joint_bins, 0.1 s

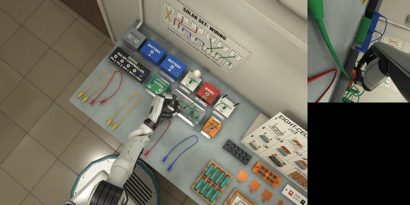R joints -23 24 130 36 -59 -70, 696 152 54, 81 -48 -33, 52 85 3, 0, tips 23 54 155, 26 77 158, 9 64 89, -15 61 79, -31 59 72. Torso joints 431. Base. Camera 441 90 1404, 12 11 -99, 72 -70 1

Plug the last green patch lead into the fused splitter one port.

128 126 128 128 130 126 0 128 128 128 128 128 128 128 128 128 128 128 128 128 128 128 128 128 128 128
